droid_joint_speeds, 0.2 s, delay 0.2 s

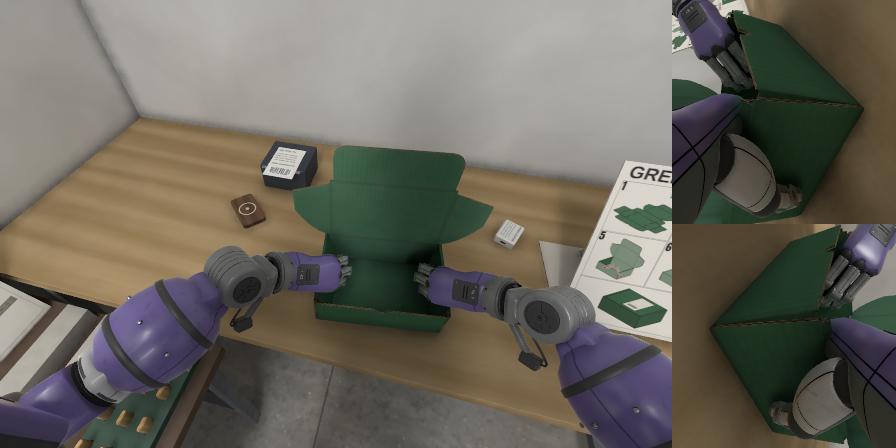R joints 36 38 -36 101 61 -40 -86, 492 -104 32, 67 6 -74, -9 100 -1, 7, tips 16 43 122, 21 65 124, 4 65 124, -12 63 120. L joints 22 34 -26 112 41 -42 -69, 462 123 37, 66 8 -74, -12 99 0, 23, tips 15 -35 125, 21 -74 126, 4 -70 126, -13 -65 122. Torso joints 469. Base. Camera 143 18 573, 63 16 -76, 24 -97 0

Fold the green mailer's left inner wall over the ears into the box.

[0.00, 0.00, 0.00, 0.00, 0.00, 0.00, 0.00, 1.00, -0.001, 0.005, 0.001, 0.000, 0.000, 0.000, 0.000, 0.000, 0.000, 0.000, 0.000, 0.000, 0.00, 0.00, 0.00, 0.00, -0.01, 0.00, 0.00, 1.00, 0.009, -0.075, -0.045, -0.003, 0.049, -0.017, 0.005, 0.029, -0.008, -0.002, 0.030, -0.008, 0.000, 0.000, 0.000, 0.00]
